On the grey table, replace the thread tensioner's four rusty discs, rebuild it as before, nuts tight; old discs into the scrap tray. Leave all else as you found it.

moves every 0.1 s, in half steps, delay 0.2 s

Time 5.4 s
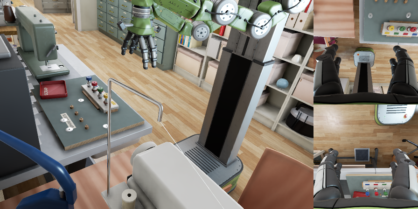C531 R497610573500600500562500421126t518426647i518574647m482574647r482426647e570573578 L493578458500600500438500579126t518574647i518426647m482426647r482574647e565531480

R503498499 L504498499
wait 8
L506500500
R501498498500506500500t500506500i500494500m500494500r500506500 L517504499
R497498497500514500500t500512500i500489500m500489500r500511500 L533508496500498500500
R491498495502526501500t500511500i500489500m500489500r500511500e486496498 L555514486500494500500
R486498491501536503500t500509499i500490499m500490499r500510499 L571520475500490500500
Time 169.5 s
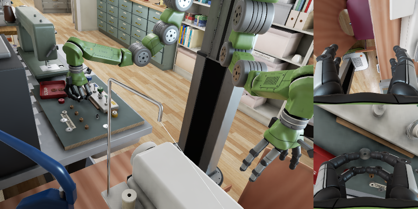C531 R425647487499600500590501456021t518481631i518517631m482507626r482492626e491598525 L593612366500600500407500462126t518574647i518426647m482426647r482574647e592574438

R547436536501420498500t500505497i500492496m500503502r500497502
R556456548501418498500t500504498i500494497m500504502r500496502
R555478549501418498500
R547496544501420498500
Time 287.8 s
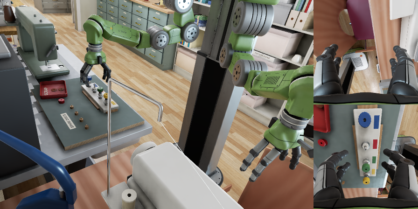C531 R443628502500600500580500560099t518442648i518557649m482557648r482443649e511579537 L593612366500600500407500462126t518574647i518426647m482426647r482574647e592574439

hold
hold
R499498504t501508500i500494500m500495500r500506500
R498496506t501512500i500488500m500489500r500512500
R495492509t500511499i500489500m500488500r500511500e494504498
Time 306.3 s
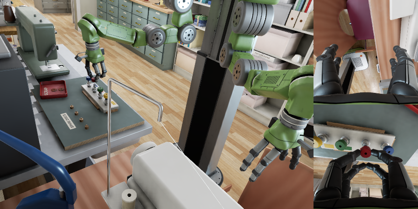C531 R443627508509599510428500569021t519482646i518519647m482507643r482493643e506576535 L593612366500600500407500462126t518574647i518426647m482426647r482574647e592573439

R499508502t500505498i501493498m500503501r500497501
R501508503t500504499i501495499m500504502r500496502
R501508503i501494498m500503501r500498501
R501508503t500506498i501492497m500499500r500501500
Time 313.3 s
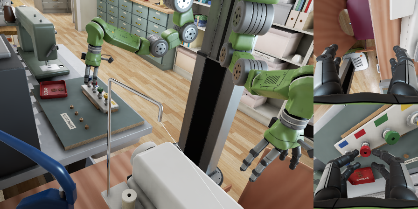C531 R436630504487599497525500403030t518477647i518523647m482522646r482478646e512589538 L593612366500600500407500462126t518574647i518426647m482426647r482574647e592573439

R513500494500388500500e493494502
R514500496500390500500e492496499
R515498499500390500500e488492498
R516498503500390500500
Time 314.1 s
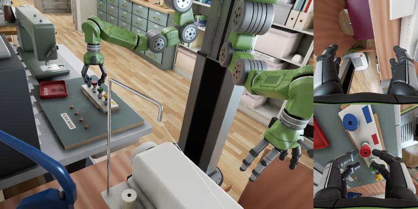C531 R442630502505599487593500536030t518477647i518523647m482522646r482478646e509584538 L593612366500600500407500462126t518574647i518426647m482426647r482574647e592573439

R510500514500388500500e488496492
R505498516500388500500e490490493 Le500502500
R501500517500390500500e492488493 Le500504500
R499504516500390500500
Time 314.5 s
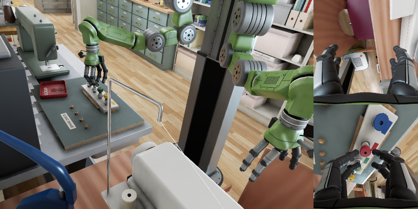C531 R444631504513599495535500594030t518477647i518523647m482522646r482478646e506582537 L593612366500600500407500462126t518574647i518426647m482426647r482574647e592574439

R498504514500398500500e499496496
R496504511500416500500e501502496
R498502508500446500500
R499500504500476500500
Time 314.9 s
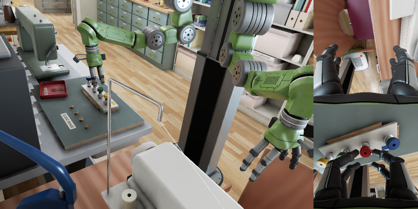C531 R444631507512599506456500590030t518477647i518523647m482522646r482478646e506580535 L593612366500600500407500462126t518574647i518426647m482426647r482574647e592574438

hold
hold
R502500501500504500500t500504500i500497500m500498500r500503500
R502498501500510500500t500505500i500495500m500496500r500505500
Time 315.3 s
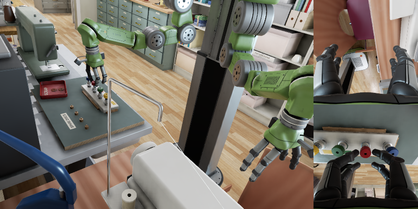C531 R443632508510599509435500576030t518477647i518523647m482522646r482478646e506579535 L593612366500600500407500462126t518574647i518426647m482426647r482574647e592574438

R502498501500522500500i500495500m500496500
R504500499500536500500t500510496i500485495m500486495r500514495
R506500496500556500500t500519491i500474488m500476489r500524489
R504498493500578500500t500519491i500474487m500477489r500522489
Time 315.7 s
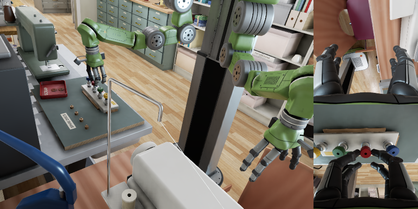C531 R443631508511599508442500581023t518481647i518520647m482519646r482481647e506580535 L593612366500600500407500462126t518574647i518426647m482426647r482574647e592574438

R503498490500596500500t500515494i500478491m500491496r500509496
R500498487499610502500t500512495i500482493m500497499r500503499e501520504
R498498487499614502500t500510496i500485494m500499500r500501500e506512506
R495498488500616500500t500509497i500487495m500501501r500499501e506518506 Le500498500
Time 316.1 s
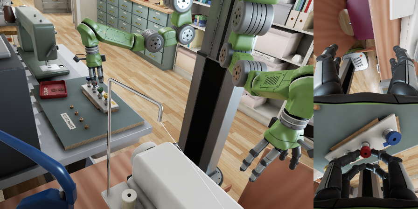C531 R444632506514599501494500600020t518482646i518518646m482506641r482495641e505583536 L593612366500600500407500462126t518574647i518426647m482426647r482574647e592574438

R490498491498616499500t500508497i500489496m500502501r500498501
R488498492500616500500t500508497i500490496m500502501r500498501
R487498494500616500500t500507498i500491497m500502501r500498501
R486498498500616500500m500502501
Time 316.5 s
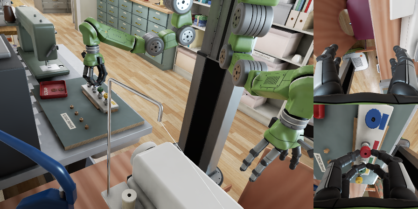C531 R443632502510599490573500569021t518482646i518518646m482508642r482493643e506588537 L593612366500600500407500462126t518574647i518426647m482426647r482574647e592574439

R487498502500616500500i500490496
R486498504500616500500i500491497r500499500
R487500508500616500500t501506498i500492498m500502501r500498501
R490498511500616500500t501505498i500493498m500503501r500497501
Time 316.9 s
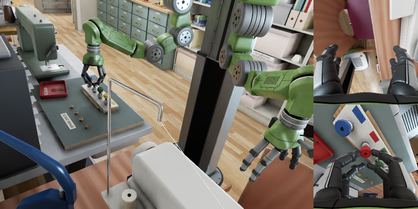C531 R439632501497599487597500477021t518482647i518519646m482510643r482491643e507599537 L593612366500600500407500462126t518574647i518426647m482426647r482574647e592574439

R492498512500616500500m500503501r500497501
R493500515500616500500i500494498m500503501r500497501e502506494
R497500516500616500500t500506498i500492497m500500499r500500499e501494496
R501498517500616500500t500509497i500488496m500495498r500505498e499488496
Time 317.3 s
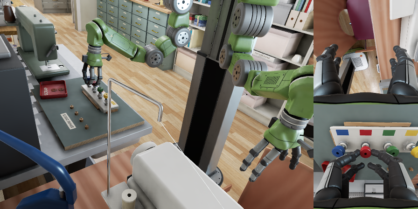C531 R436632503488599492554500416022t519481647i518519646m482512644r482489644e507603536 L593612366500600500407500462126t518574647i518426647m482426647r482574647e592574439

R503498516500616500500t500511496i500485495m500492497r500508497
R508498515500616500500t500512495i500482493m500491496r500509496
R510498514500616500500t500511496i500484494m500495498r500504498
R511498512500616500500t500509497i500488496m500501501r500499501
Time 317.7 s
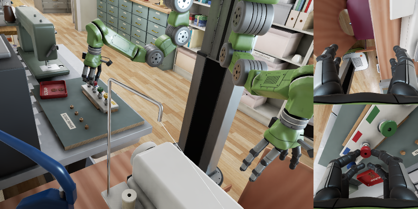C531 R436632507487599505469500405021t519482646i518519646m482509643r482492643e507602535 L593612366500600500407500462126t518574647i518426647m482426647r482574647e592574439

R514498509498616499500t500507498i500490497m500503502r500497502
R517498507497616501500t500506498i500492498m500504502r500496502
R518500504500616500500t500505498i500494498m500505502r500495502
R516500501500612500500t500504498i500495498m500506501r500494501
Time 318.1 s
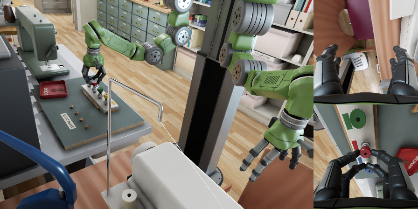C531 R438632509495599513407500463021t518482647i518518646m482508643r482492643e506597534 L593612366500600500407500462126t518574647i518426647m482426647r482574647e592574439

R513498498500594500500t500502499i500496498m500506501r500494501
R509498499500572500500t500504499i500494498m500502500r500498500
R504498499500540500500t500508497i500488496m500495498r500505498
Rt500514494i500479492m500485494r500515494
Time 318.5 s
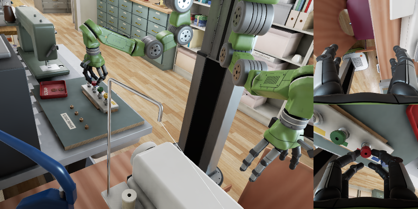C531 R442632509507599513412500548022t518481646i518520646m482515645r482485645e505589534 L593612366500600500407500462126t518574647i518426647m482426647r482574647e592574439

Rt500521491i500471486m500477489r500523489
Rt500519491i500473487m500484492r500516492
Rt500518493i500475489m500490496r500510496
Rt500514495i500480492m500494498r500506498
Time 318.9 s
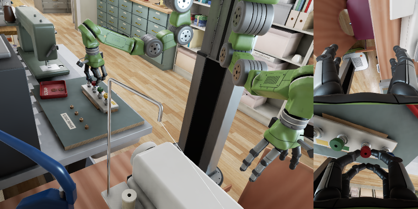C531 R442632509508599512418500557020t518482646i518518646m482506641r482495641e505589534 L593612366500600500407500462126t518574647i518426647m482426647r482574647e592574439

Rt500512496i500483494m500497499r500503499
Rt500510497i500486495m500499500r500501500
Rt500508498i500489497m500503502r500497502
Rt500506498i500492498m500505502r500495502
Rt500505498i499494498m500506502r500494502
Rt500504499i499495499m500506502r500494502
Rt500502499i500497499m500501500r500499500
R499498502499496502500t500501500i500499500m500496499r500504499
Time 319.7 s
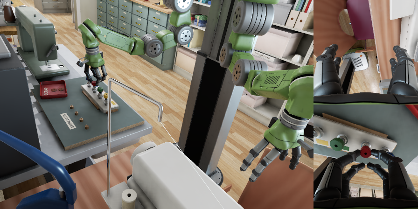C531 R442632509508599512418500557022t518482647i518519647m482512644r482489644e505589534 L593612366500600500407500462126t518574647i518426647m482426647r482574647e592574439

R499498504500486500500t500499500i500501500m500497499r500503499
R499498504500472500500t500499500i500502500m500499499r500501499
R496496505500454500500t500498500i500502500m500502500r500498500
R492496506500432500500t500497500i500503500m500503500r500497500
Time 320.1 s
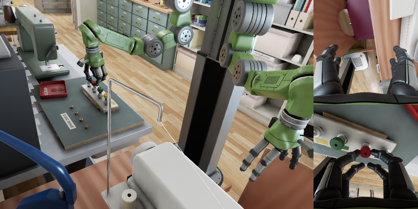C531 R442631509507599512415500553024t518480647i518520647m482510644r482490644e505589534 L593612366500600500407500462126t518574647i518426647m482426647r482574647e592574439

R490496505500412500500i500503500m500505501r500495501
R487494502500396500500i500501500m500508502r500492502
R486496498500388500500m500508502r500492502
R487498496500386500500m500506502r500493502
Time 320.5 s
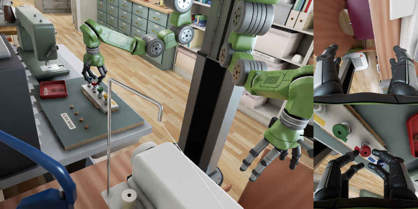C531 R440631510499599514400500496030t518477647i518523647m482514644r482486644e507588535 L593612366500600500407500462126t518574647i518426647m482426647r482574647e592574439

R489498494500386500500t500500499m500504501
R490498491500384500500r500497501
R493500489500384500500
R495498488500386500500m500501500
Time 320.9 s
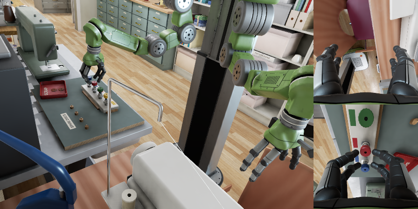C531 R437630508490599510430500428030t518477647i518523647m482521646r482479646e510589536 L593612366500600500407500462126t518574647i518426647m482426647r482574647e592574439

R500498487500384500500
R504500487500384500500
R506500487500386500500
R509500490500384500500e495496503
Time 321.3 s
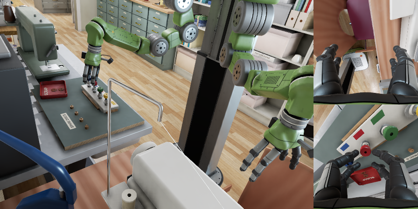C531 R436630505486599499511500401030t518477646i518523647m482522646r482478647e512588538 L593612366500600500407500462126t518574647i518426647m482426647r482574647e592574439

R511498493500384500500e491500501
R513498494500384500500e488498498
R516500497500384500500e486496498
R516500501500384500500e486490498 Le500502500
